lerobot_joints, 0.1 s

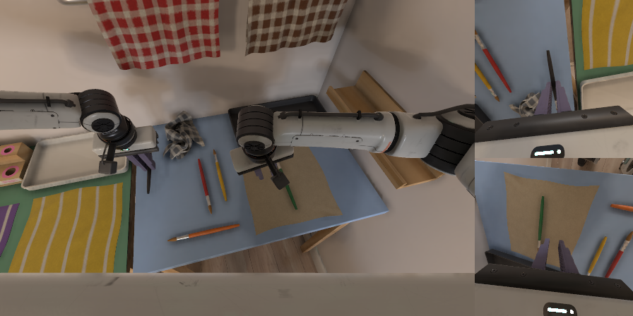R joints 70 19 -92 102 56 -96 69, 437 -81 63, 22 -20 -96, -23 94 -25, 24. L joints 95 49 -121 107 73 -60 74, 467 261 53, 17 4 -98, -19 98 1, 11. Torso joints 377. Base. Head 0 56. Camera 141 0 574, 56 0 -83, 0 -100 0
{"right_j1.pos": 69.7, "right_j2.pos": 19.5, "right_j3.pos": -91.5, "right_j4.pos": 102.4, "right_j5.pos": 55.6, "right_j6.pos": -96.2, "right_j7.pos": 68.8, "right_grip.pos": 19, "left_j1.pos": 94.5, "left_j2.pos": 49.1, "left_j3.pos": -121.3, "left_j4.pos": 106.6, "left_j5.pos": 73.4, "left_j6.pos": -59.7, "left_j7.pos": 74.4, "left_grip.pos": 9, "t1.pos": 377.0, "forward.pos": 0.0, "left.pos": 0.0, "turn_left.pos": 0.0, "pan.pos": 0.0, "tilt.pos": 55.9}

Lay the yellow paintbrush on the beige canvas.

{"right_j1.pos": 69.7, "right_j2.pos": 16.6, "right_j3.pos": -90.6, "right_j4.pos": 99.4, "right_j5.pos": 56.6, "right_j6.pos": -93.4, "right_j7.pos": 68.5, "right_grip.pos": 19, "left_j1.pos": 95.2, "left_j2.pos": 52.0, "left_j3.pos": -121.9, "left_j4.pos": 109.2, "left_j5.pos": 72.6, "left_j6.pos": -59.6, "left_j7.pos": 74.7, "left_grip.pos": 5, "t1.pos": 377.0, "forward.pos": -0.1, "left.pos": 0.0, "turn_left.pos": 0.0, "pan.pos": 0.0, "tilt.pos": 55.9}
